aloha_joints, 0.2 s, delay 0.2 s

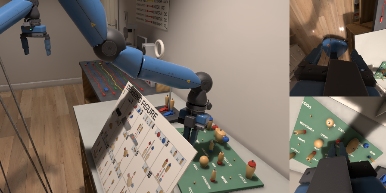R joints 82 24 49 -8 -81 132, 112 -668 846, -15 10 -98, 54 84 0, 14. L joints -25 23 93 0 -115 25, 512 14 1061, 0 0 -100, 0 -100 0, 94. Torso joints 840. Base. Camera -553 -503 1325, 91 0 -41, 1 -100 3
[-0.438, 0.393, 1.615, 0.000, -2.007, 0.438, 1.00, 1.431, 0.428, 0.862, -0.142, -1.411, 2.312, 0.15, 0.840, 0.000, 0.000, 0.000]

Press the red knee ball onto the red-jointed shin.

[-0.438, 0.393, 1.614, 0.000, -2.007, 0.438, 1.00, 1.429, 0.427, 0.842, -0.141, -1.384, 2.317, 0.15, 0.840, 0.000, 0.000, 0.000]
